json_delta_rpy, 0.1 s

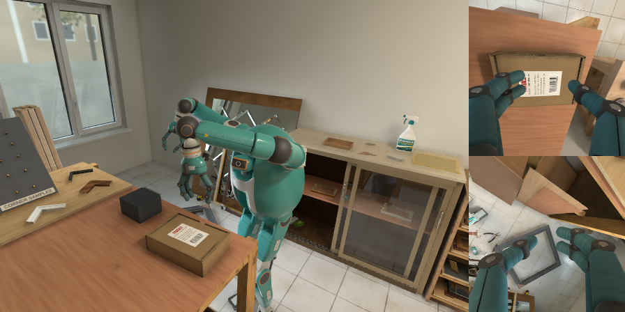R 377 -301 127, 37 -8 -93, 79 -50 35, 26, tips 0 -22 146, 12 21 147, -12 21 146. L 525 282 171, -6 11 -99, -41 90 12, 60, tips 0 39 145, 12 -38 146, -12 -38 147. Base. Camera 884 979 637, -54 -75 -38, -82 58 2

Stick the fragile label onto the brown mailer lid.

{"done": true}
